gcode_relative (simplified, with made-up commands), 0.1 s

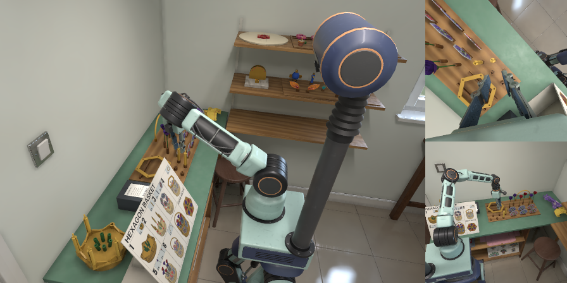R 440 -399 169, -9 -15 -99, -87 49 1, 34. Base. Camera 141 705 970, 10 -83 -55, -99 -15 6

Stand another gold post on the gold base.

G91 G1 X-3.9 Y-7.4 Z-4.4 A-0.1 B0.0 C-0.2 S33.7
